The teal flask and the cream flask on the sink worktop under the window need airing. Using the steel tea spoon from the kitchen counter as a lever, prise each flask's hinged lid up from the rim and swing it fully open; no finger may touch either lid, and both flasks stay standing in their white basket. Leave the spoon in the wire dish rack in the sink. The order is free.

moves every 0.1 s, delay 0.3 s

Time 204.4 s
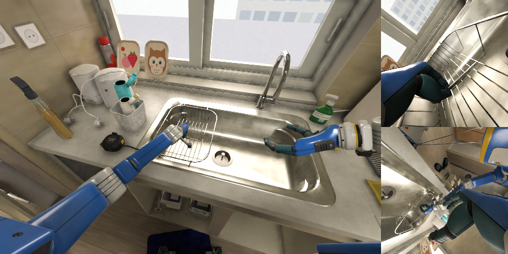C545 R570590333469543585417531454076t515502625i521592626m504593626e621511238 L487666396495597523468521408000t515460623i520448625m504448625e433608293 E500545

hold
L499502498
L499504498
L499505498
L499505498
L499505498
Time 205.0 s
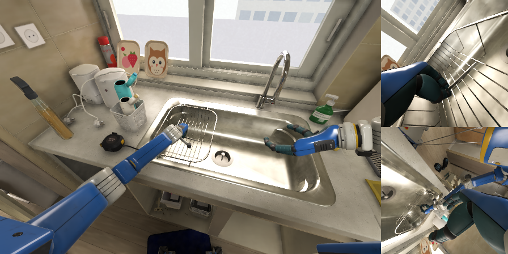C545 R570590333469543585417531454076t515502625i521592626m504593626e621511238 L487666396495597523468521407000t515460623i520448625m504448625e433608293 E500545

L498506498
L499505498
L499505498
L499505498
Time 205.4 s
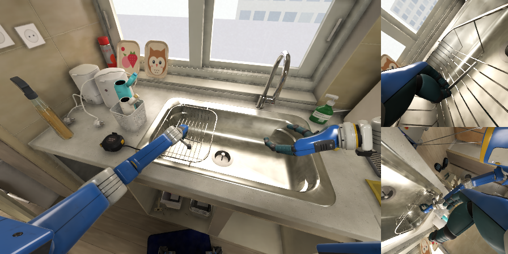C545 R570590333469543585417531454076t515502625i521592626m504593626e621511238 L487668396495597523468521407000t515460623i520448625m504448625e434608293 E500545

L499505498
L499504498
L499505498
L499499498
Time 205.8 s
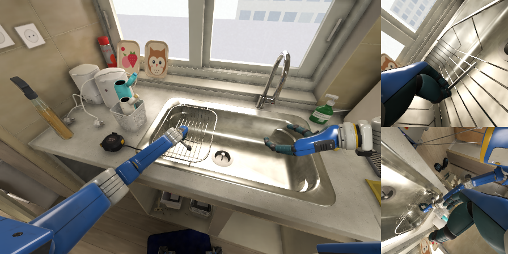C545 R570590333469543585417531454076t515502625i521592626m504593626e621511238 L487671396495597523468521407000t515460623i520448625m504448625e435609293 E500545

hold
R499500498
hold
hold
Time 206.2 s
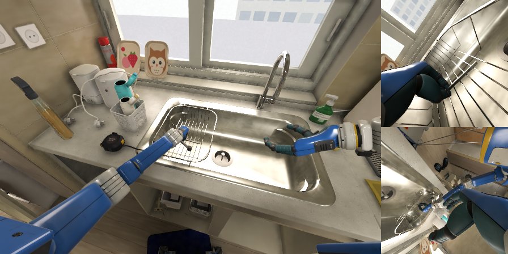C545 R570590333469543585417531454076t515502625i521592626m504593626e621511239 L487671397495597524468521408000t514460623i520448625m504447625e436609293 E500545

hold
Lt502488496i500508497m500504498
L498500497t500498500i500501500m500501500
L497500495t500502500i500498500m500498500
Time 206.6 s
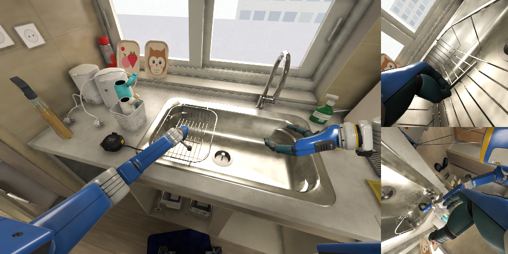C545 R570590332469543585417531454076t515502625i521592626m504593626e621510238 L487671396495597523468521407000t514460623i520448625m504447625e436609292 E500545

L497499493t500503500i500496500m500496500
L497499492t500506500i500491500m500491500
L497498492t501508500i500492500m500492500
L496498492t501504500i501495500m500495500
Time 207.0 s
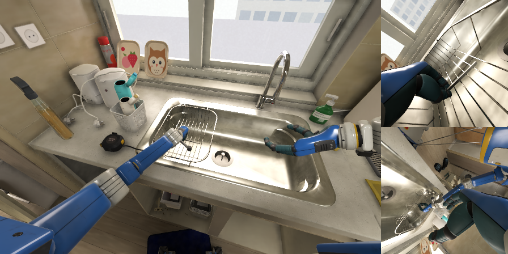C545 R570590332469543585417531454076t515502625i521592626m504593626e621510238 L487671396495597523468521408000t514461624i520446626m504446626e435609292 E500545

L496497492t501505501i501496500m500496500
L496496492
L497493493t500506500i500494500m500494500
L498486495t500506500i500494500m500494500
